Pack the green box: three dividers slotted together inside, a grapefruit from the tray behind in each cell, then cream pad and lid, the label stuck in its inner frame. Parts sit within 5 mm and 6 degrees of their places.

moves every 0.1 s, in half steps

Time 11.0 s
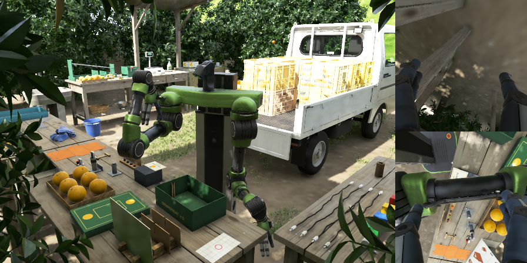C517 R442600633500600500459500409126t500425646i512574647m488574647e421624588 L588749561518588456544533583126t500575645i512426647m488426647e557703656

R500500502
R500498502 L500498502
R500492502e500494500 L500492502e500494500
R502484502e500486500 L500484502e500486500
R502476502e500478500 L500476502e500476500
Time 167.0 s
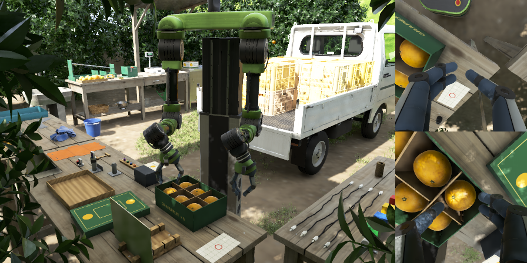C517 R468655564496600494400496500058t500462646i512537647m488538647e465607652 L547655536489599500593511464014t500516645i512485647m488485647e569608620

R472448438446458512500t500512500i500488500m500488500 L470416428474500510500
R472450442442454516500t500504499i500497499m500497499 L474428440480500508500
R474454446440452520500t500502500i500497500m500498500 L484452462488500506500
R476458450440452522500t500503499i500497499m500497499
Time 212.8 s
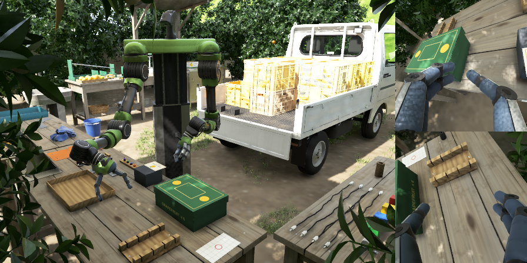C517 R414652533543573448413519454109t500437646i512562647m488562647e396616638 L475653623476548416438559551019t500518645i512481646m488482646e526637741

L466502562486556450500t500501500
L466502558486556450500t500501500
L466504556484556452500
L466504554484556452500
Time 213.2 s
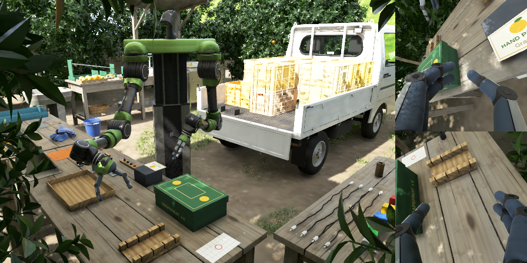C517 R414652533543573448413519454109t500437646i512562647m488562647e396616638 L469653633463550421476577560020t500519645i512482646m488482646e529637741

L466506552484556452500
L466506546486556452500
L464508540486556452500
L464512532486554454500
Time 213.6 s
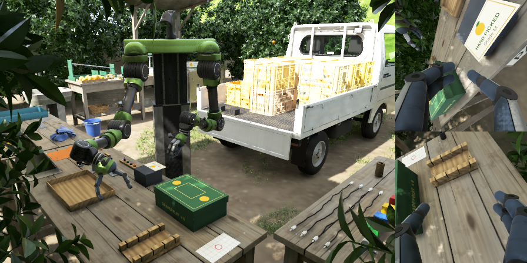C517 R414652533543573448413518454109t500437646i512562647m488562647e396616638 L464654640454554429513583555020t500519645i512482646m488482646e531637738

L464516522486550456500
L468518512488542462500
L474518500490532472500
L484514496494520482500
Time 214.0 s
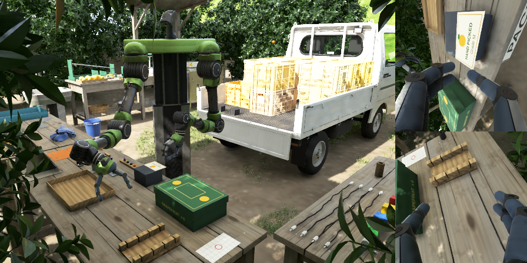C517 R414652533543573448413519454109t500437646i512562647m488562647e396616638 L457658643450561439548578539020t500519645i512482646m488482646e529638733

hold
hold
hold
hold
hold
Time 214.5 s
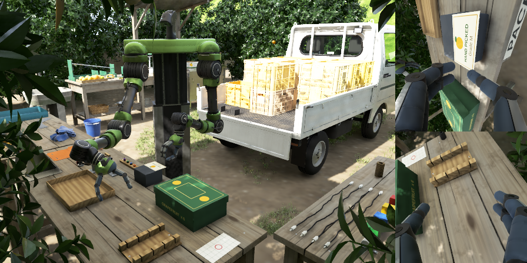C517 R414652533543573448413519454109t500437646i512562647m488562647e396616638 L456659643450563440553577536020t500519645i512482646m488482646e528639731

L500524500500502500500
L498546498498504500500
L492560492
L486554484
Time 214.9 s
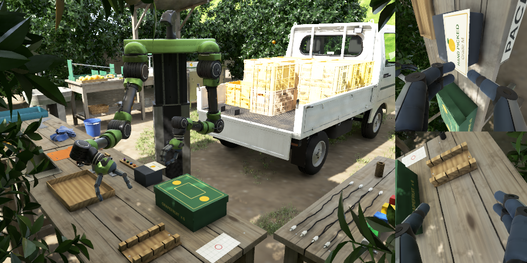C517 R414652533543573448413519454109t500437646i512562647m488562647e396616638 L455666642449562441554577535020t500519645i512482646m488482646e529638732

L480538476500502500500
L478522474
L482510480
hold
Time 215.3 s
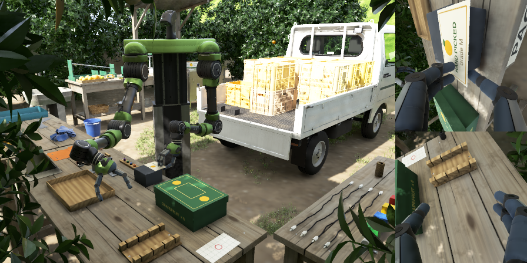C517 R414652533543573448413519454109t500437646i512562647m488562647e396616638 L452670637448562442554577534020t500519645i512482646m488482646e526639729

hold
hold
hold
L504494504498500502500t500496500i500504500m500505500
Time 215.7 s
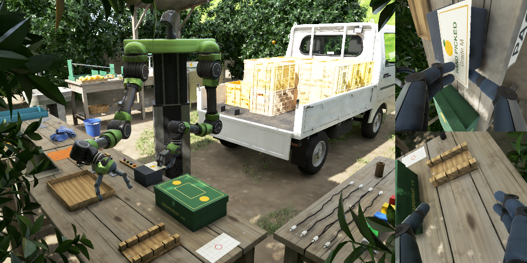C517 R414652533543573448413518454109t500437646i512562647m488562647e396616638 L451670637448562442554577534020t500519645i512482646m488482646e526639728

L504490506
L506486506t500496500i500504500
L504486506t500496500i500505500m500505500
L504486504t500496500m500505500
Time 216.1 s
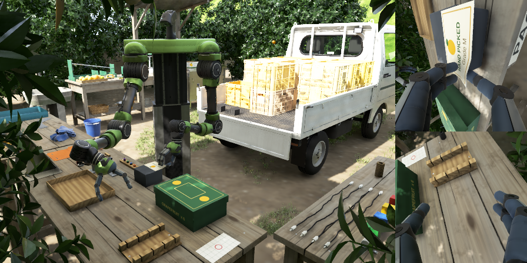C517 R414652533543573448413519454109t500437646i512562647m488562647e396616638 L452668638448562441553578534009t500513645i512487646m488488647e526639729

L504488504t500496500i500505500m500505500
Lt500496500i500505500m500505500
L502494502t500496500i500505500m500505500
L502486502t500496500i500505500m500504500
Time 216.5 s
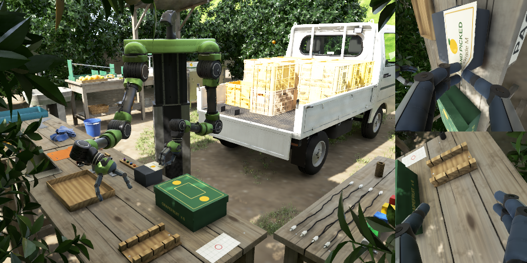C517 R414652533543573448413519454109t500437646i512562647m488562647e396616638 L452667638448562441553578534000t500509645i512492647m488494647e526639729

L502476502i500502500m500501500
L502478502t500495497i500504498m500504498
Lt500489494i500507496m500508496
L504494500t500484491i500510495m500510495
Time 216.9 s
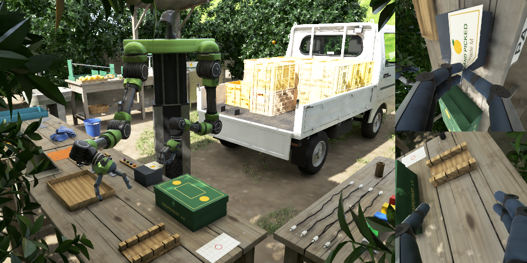C517 R413652533543573448413519454109t500437646i512562647m488562647e396616638 L452665638448562442554577534000t500511646i512495646m488495646e526639729

L506498500i500508496
Lt500484492i500508496m500510495
Lt500486494i500509496
hold
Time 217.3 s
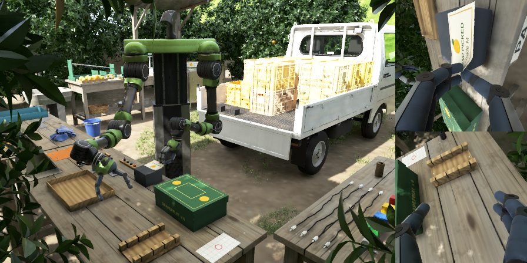C517 R414652533543573448413518454109t500437646i512562647m488562647e396616638 L452665638448562441553578534000t500508644i512495645m488496646e526639729

Lt500487494
Li500510496
hold
L502486504
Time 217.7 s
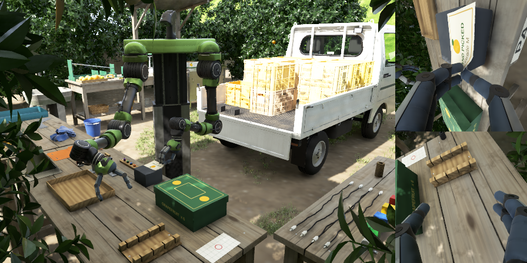C517 R414652533543573448413519454109t500437646i512562647m488562647e396616638 L452665638448562441553578534000t500508645i512495646m488496646e526639729

L502464504
L500440502
L500424502
L506422492
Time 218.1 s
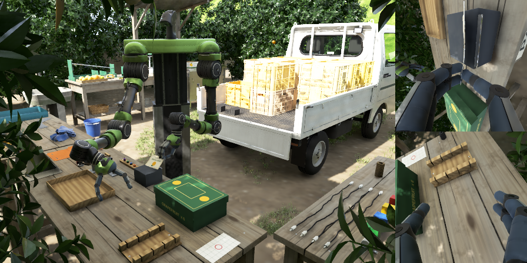C517 R414652533543573448413519454109t500437646i512562647m488562647e396616638 L452655638448562441553578534000t500508645i512495646m488496646e524639727

L516430478500500502500
L532446446
L550466412500502504500
L566482382
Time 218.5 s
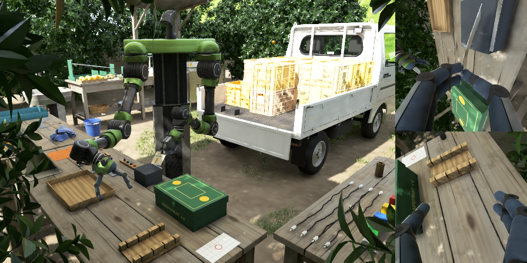C517 R414652533543573448413519454109t500437646i512562647m488562647e396616638 L456647631447561441553578534000t500508645i512495646m488496646e519640721

L577494366498502504500
L581498358498502504500
L583500356498500504500
L585498356498500504500
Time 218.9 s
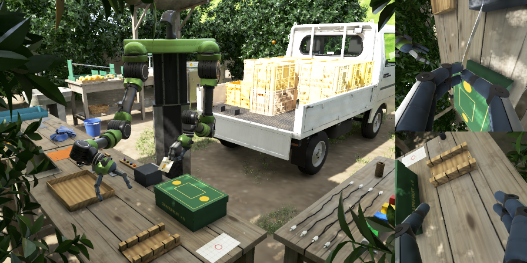C517 R414652533543573448413518454109t500437646i512562647m488562647e396616638 L470647604444559442551580533000t500508645i512495646m488496646e515638707

L585494356498500504500
L583490356
L583486356500502504500
L583484358
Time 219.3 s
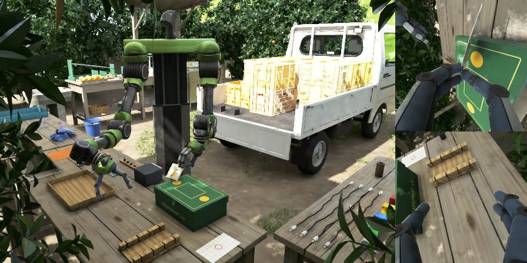C517 R414652533543573448413518454109t500437646i512562647m488562647e396616638 L484646580442558443549581532000t500508645i512495646m488496646e515634688

L585482358500502504500t500488495i500511495
L581488368498500504500
L574498384498500504500
L558516414498500500500
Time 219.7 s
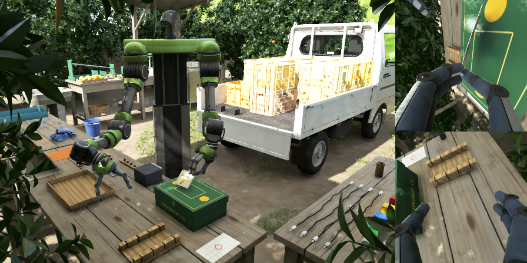C517 R414652533543573448413518454109t500437646i512562647m488562647e396616638 L497644558440556443548582531000t500508645i512495646m488496646e520624669

L536536450498500494500
L518548482498498486500
L508550500498496480500
L502540508498496476500
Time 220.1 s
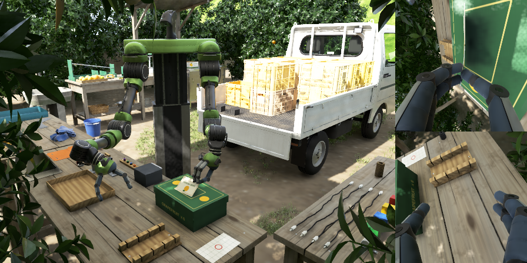C517 R414652533543573448413519454109t500437646i512562647m488562647e396616638 L501652553445560442553579531000t500508645i512495646m488496646e521621665

L500526508498496478500
L500512506500496478500
L500504506500496480500
L500502506500496480500
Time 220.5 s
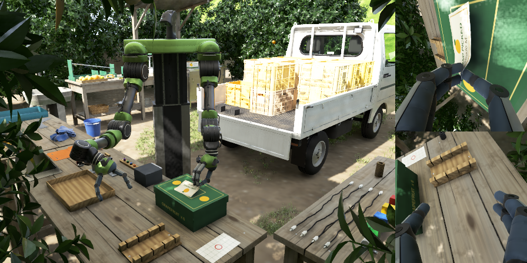C517 R414652533543573448413519454109t500437646i512562647m488562647e396616638 L501655554454566441562572532000t500508645i512495646m488496646e518622666

L500504506500496480500
L500504506500496482500
L498504506500496482500
L500502506500498486500
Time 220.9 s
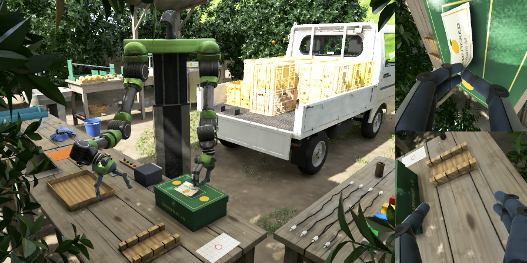C517 R414652533543573448413519454109t500437646i512562647m488562647e396616638 L501656555462571440569565533000t500508645i512495646m488496646e516622667

L500500504500498490500
hold
hold
hold
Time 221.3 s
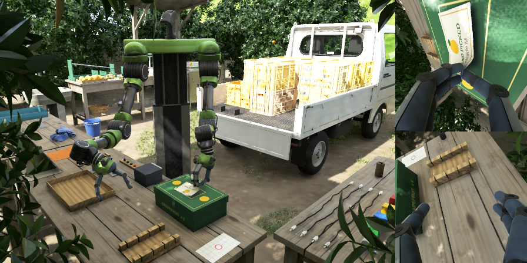C517 R414652533543573448413519454109t500437646i512562647m488562647e396616638 L501656555465572440571562534000t500508645i512495646m488496646e515622667

L506500506500504500500
L508502506500508500500
L508508506
L506514504
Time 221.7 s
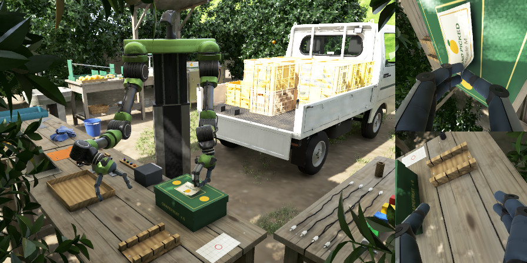C517 R414652533543573448413519454109t500437646i512562647m488562647e396616638 L502656555463572441572562532000t500508645i512495646m488496646e515623667

L502520504
L502520504
hold
L500510504t500489495i500512494
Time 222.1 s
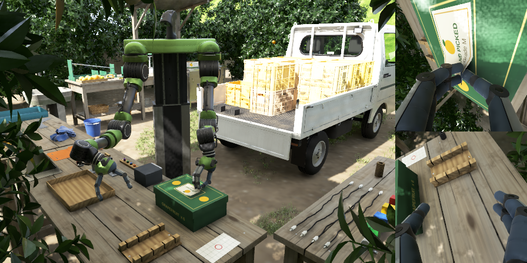C517 R414652533543573448413518454109t500437646i512562647m488562647e396616638 L502659555463572441572562531000t500508645i512495646m488496646e516623668

hold
hold
hold
Lt500491496i500509496m500507497
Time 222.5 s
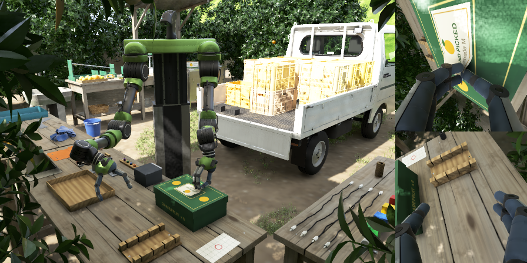C517 R414652533543573448413518454109t500437646i512562647m488562647e396616638 L502659555463572441572562531000t500508645i512495645m488496645e516623668

Lt500497499i500503499m500502499
Lt500501500i500499500m500499500
Lt500502500i500498500m500498500
Lt500503500i500497500m500496500
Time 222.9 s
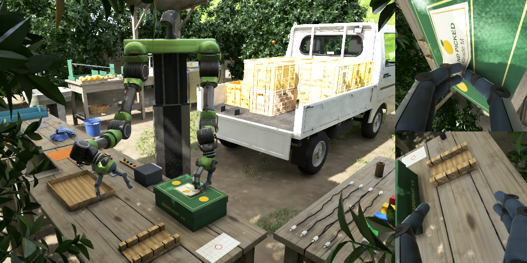C517 R414652533543573448413518454109t500437646i512562647m488562647e396616638 L502660555463572441572562531000t500510645i512494645m488494645e516623668

Lt500504500i500496500m500495500
Lt500508501i500492501m500492501
Lt500509501m500493501
Lt500510501i500495501m500495501
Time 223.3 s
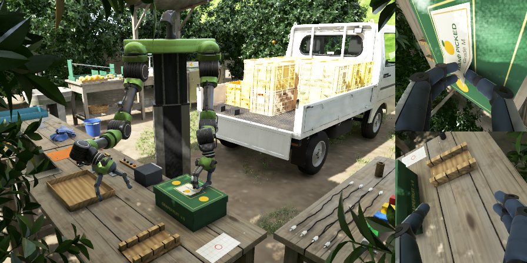C517 R414652533543573448413519454109t500437646i512562647m488562647e396616638 L502659555463572441572562531009t500513644i512487646m488487646e516623668

Lt500509501
Lt500509502
Lt500509502i500499500m500499500
Lt500509503
hold
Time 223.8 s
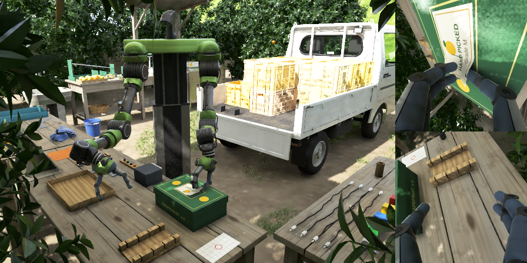C517 R414652533543573448413519454109t500437646i512562647m488562647e396616638 L501659555463572441572562531013t500515644i512485647m488485647e516623668

Lt500510503
Lt500510503
Lt500510504
L504504504
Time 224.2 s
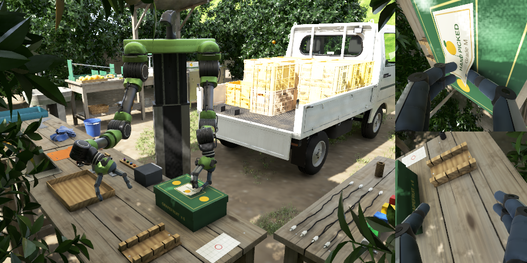C517 R414652533543573448413519454109t500437646i512562647m488562647e396616638 L502659555463572441572562531014t500516645i512485647m488485647e516623668

L508504506
L510502508t500511503
L512502510500500500500t500511503
L512500512
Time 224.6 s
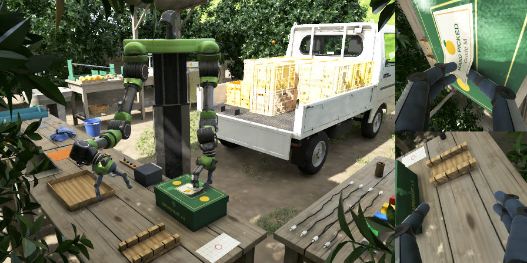C517 R414652533543573448413519454109t500437646i512562647m488562647e396616638 L503659556463572441572563531015t500517646i512485647m488485647e516623668

L512500514
L514498514
L516498516
L516498516
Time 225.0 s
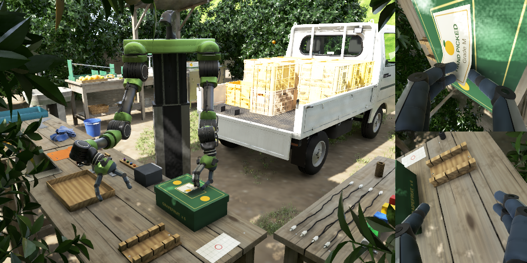C517 R413652532543573448413519454109t500437646i512562647m488562647e396616638 L503658557462572441572563530017t500519647i512485647m488485647e516624670

L516498516
L518496516t500508501
L516492514t500506501
L516490514t500504501
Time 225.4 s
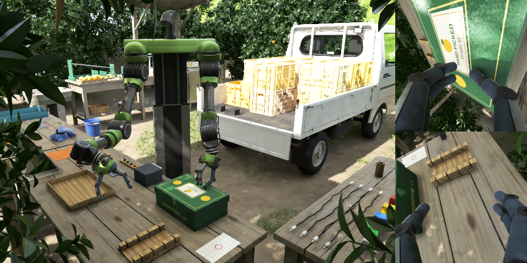C517 R414652533543573448413518454109t500437646i512562647m488562647e396616638 L506657559463572441572562531021t500523647i512485647m488485647e517625671

L516488514t500502500
L514488512t500500499
Lt500494499
Lt500493499
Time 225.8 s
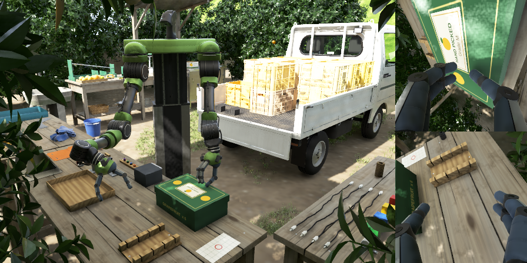C517 R414652533543573448413519454109t500437646i512562647m488562647e396616638 L508656561463572441572562531019t500521646i512485647m488485647e518626672

L502498504t500494499
hold
hold
L480488498t500508500i500491500m500491500
L460480494t500514500i500485500m500485500
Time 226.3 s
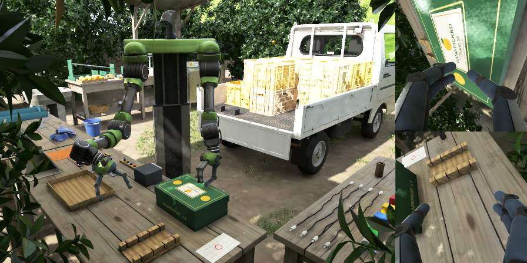C517 R414652533543573448413519454109t500437646i512562647m488562647e396616638 L507655560463572441572562531023t500521646i512481647m488481647e518626672

L438474488
L428478486
L422490486
L422506488
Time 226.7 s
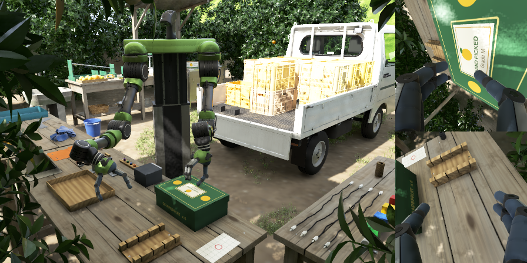C517 R414652533543573448413519454109t500437646i512562647m488562647e396616638 L496652558463572441572562531043t500531646i512470647m488470647e514623669

L438520492
L460528496
L482528500
L494522502
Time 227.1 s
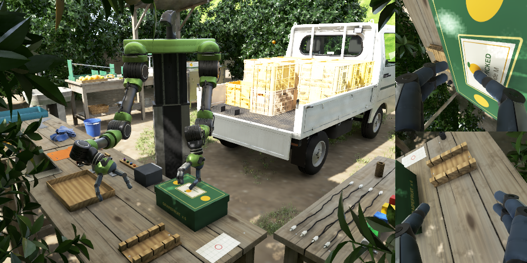C517 R414652533543573448413519454109t500437646i512562647m488562647e396616638 L488656556463572441572562531042t500529645i512470647m488470647e510622668

hold
L500508504
L500490504t500504501
L500468504t500505501
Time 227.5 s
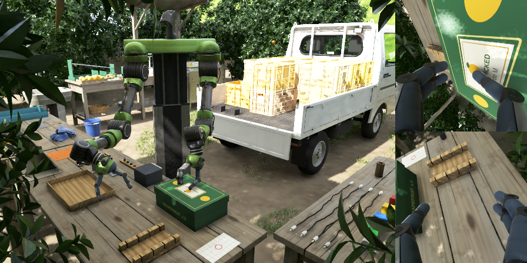C517 R414652533543573448413519454109t500437646i512562647m488562647e396616638 L487657557463572441572562531042t500529645i512470647m488470647e510622668

L504448506t500506501
L508434510t500502500
L516428524t500499500
L524422538
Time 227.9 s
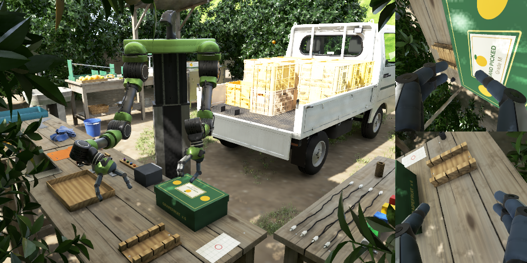C517 R414652533543573448413519454109t500437646i512562647m488562647e396616638 L489646559463572441572562531045t500532646i512470647m488470647e510622667

L532420550
L534422554
L530434548
L524448538
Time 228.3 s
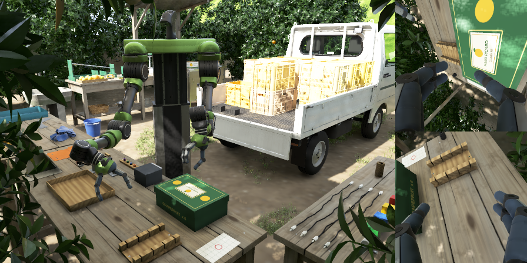C517 R414652533543573448413519454109t500437646i512562647m488562647e396616638 L494634567463572441572562531044t500531646i512470647m488470647e512624669

L516468524
hold
hold
hold
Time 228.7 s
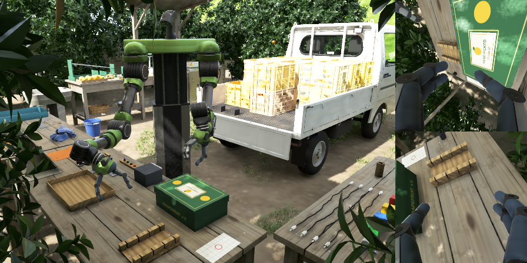C517 R414652533543573448413519454109t500437646i512562647m488562647e396616638 L495631569463572441572562531044t500531646i512470647m488470647e513624670

hold
hold
hold
hold
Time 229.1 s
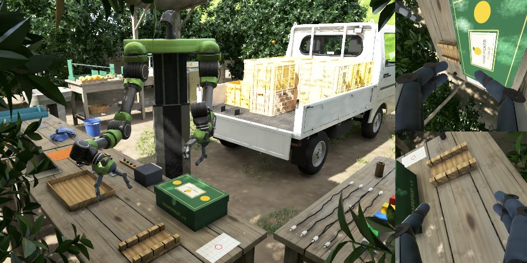C517 R414652533543573448413519454109t500437646i512562647m488562647e396616638 L495631569463572441572562531044t500531646i512470647m488470647e513624670

hold
